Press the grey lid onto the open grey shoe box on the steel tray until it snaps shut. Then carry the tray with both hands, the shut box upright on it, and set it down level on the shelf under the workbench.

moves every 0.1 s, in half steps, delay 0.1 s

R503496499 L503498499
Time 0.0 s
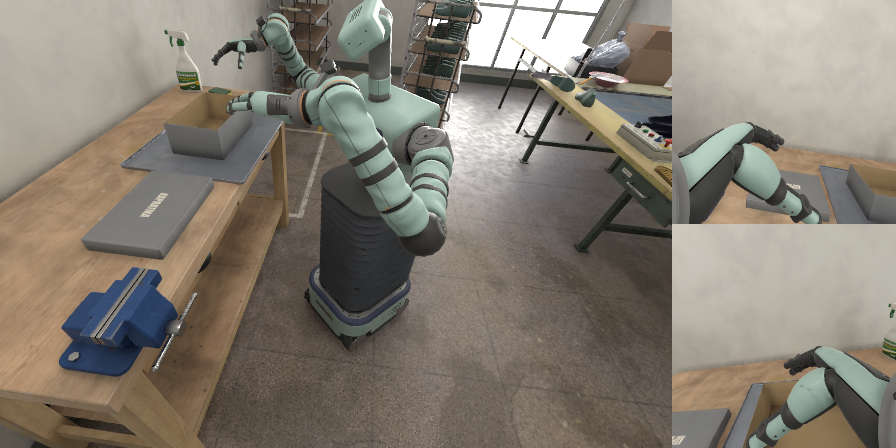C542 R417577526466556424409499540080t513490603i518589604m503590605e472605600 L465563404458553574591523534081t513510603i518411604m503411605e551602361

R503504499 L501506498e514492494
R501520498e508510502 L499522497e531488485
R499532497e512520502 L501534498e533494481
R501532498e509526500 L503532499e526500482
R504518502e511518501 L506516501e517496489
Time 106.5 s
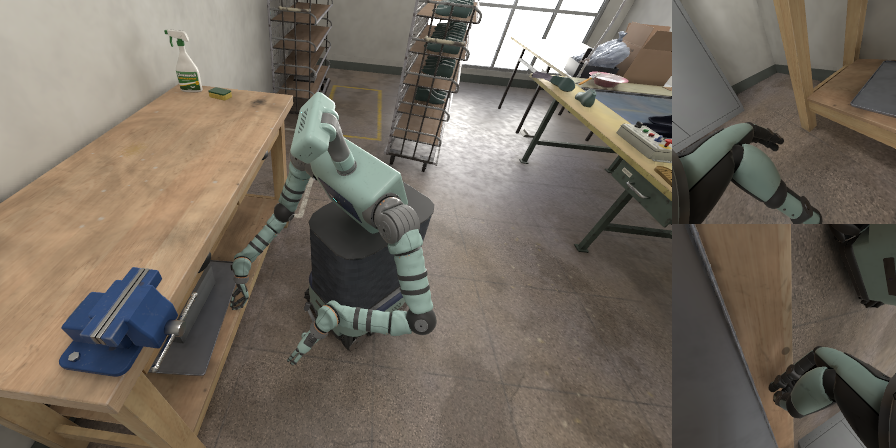C542 R407804445440550437571569486003t510533603i521546607m502551607e459723515 L484768381464589528539488591081t513511603i518410604m504410605e581708378

R554466497497496489500i499521500m501515499e529506531
R558456497495490479500t502489500i498513498m501510499
R563454497493488478500i498508498
R565452496491490479500t501499501i498507498
R566452495490490485500i499505498
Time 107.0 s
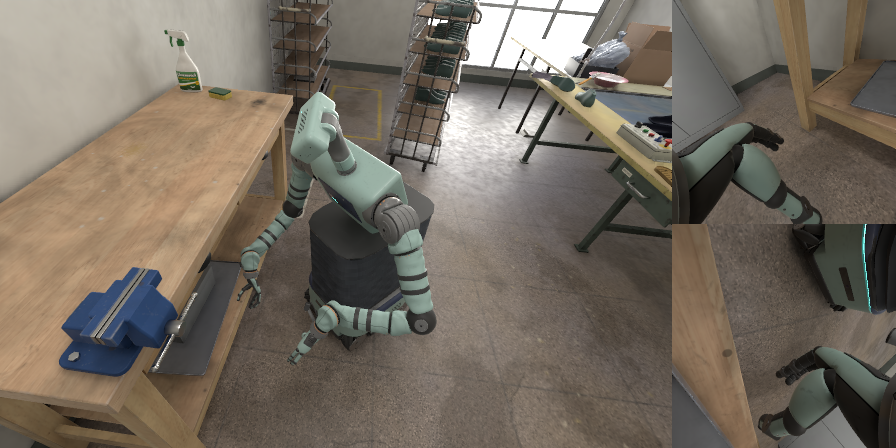C542 R423794443451555432581558489050t511507604i520569609m503570606e467724524 L484768381464589528539488591081t513511603i518410604m504410605e581708378

R567456493490490490500i499504498
R563462493491492495500t501501501m501500500
R548470494491494500500
R527482496i499499498
hold
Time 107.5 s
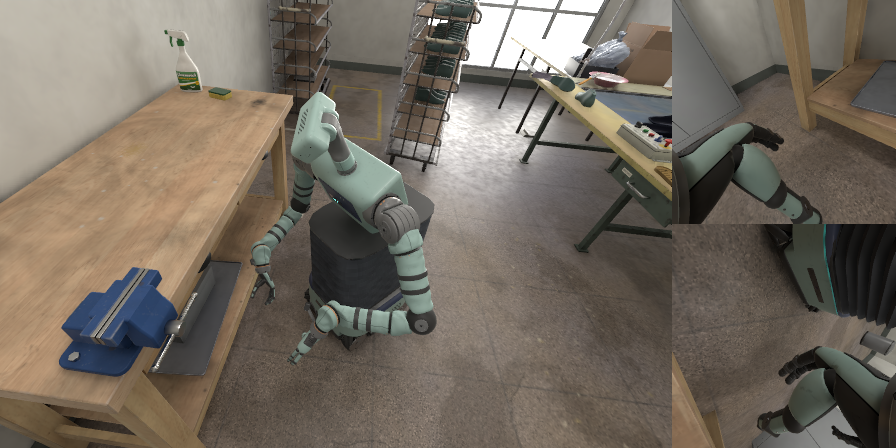C542 R439784441459552425585552490051t512508605i518573607m504571606e475724532 L484768381464589528539488591081t513511603i518410604m504410605e581708378

hold
hold
hold
hold
hold
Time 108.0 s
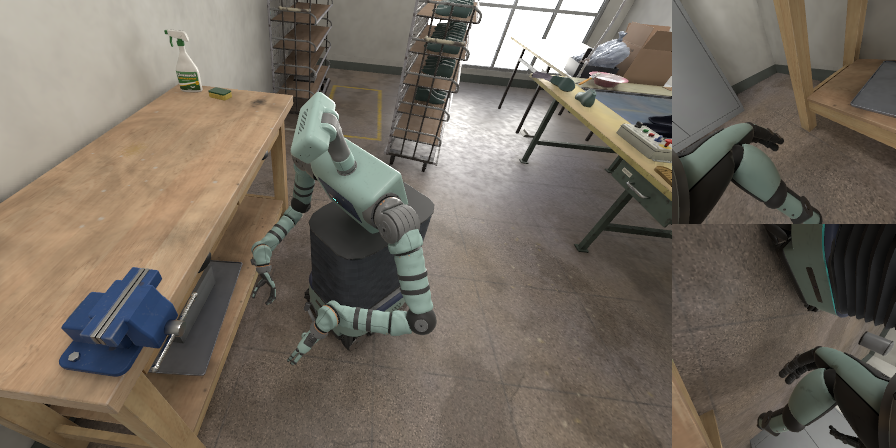C542 R439784441459551424585552490050t512508605i517570606m504571606e476724532 L484768381464589528539488591081t513511603i518410604m504410605e581708378

hold
hold
hold
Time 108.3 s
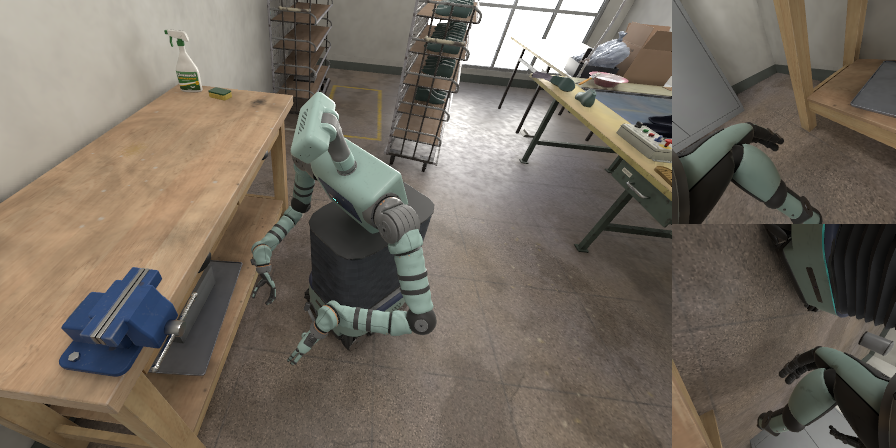C542 R439784441459551424585552490050t512508605i517570606m504571606e476724532 L484768381464589528539488591081t513511603i518410604m504410605e581708378

hold
hold
hold
hold
hold
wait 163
done
